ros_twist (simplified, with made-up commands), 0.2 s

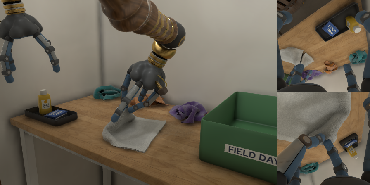R 465 -52 91, -9 49 -86, -16 85 50, 1, tips 0 -9 180, 116 0 177, 0 12 181, -115 0 177. L 317 251 226, 21 -1 -98, -17 99 -4, 180, tips 0 100 179, 99 0 179, 0 -99 179, -100 0 179. Base. Camera -181 -481 339, 83 50 -25, 52 -86 0

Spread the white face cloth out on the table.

right_twist: {linear: {x: 0.016, y: -0.055, z: -0.024}, angular: {x: 0.18, y: 0.00, z: 0.01}}
right_gripper: {position: 0.000}
right_thumb: {thumb_x: 0.000, thumb_y: 0.000, thumb_z: 0.000}
right_index: {index_x: 0.000, index_y: 0.000, index_z: 0.000}
right_middle: {middle_x: 0.000, middle_y: 0.000, middle_z: 0.000}
right_ring: {ring_x: 0.000, ring_y: 0.000, ring_z: 0.000}
left_twist: {linear: {x: 0.000, y: 0.000, z: 0.000}, angular: {x: 0.00, y: 0.00, z: 0.00}}
left_gripper: {position: 0.180}
left_thumb: {thumb_x: 0.000, thumb_y: 0.000, thumb_z: 0.000}
left_index: {index_x: 0.000, index_y: 0.000, index_z: 0.000}
left_middle: {middle_x: 0.000, middle_y: 0.000, middle_z: 0.000}
left_ring: {ring_x: 0.000, ring_y: 0.000, ring_z: 0.000}
cmd_vel: {linear: {x: 0.000, y: 0.000}, angular: {z: 0.00}}
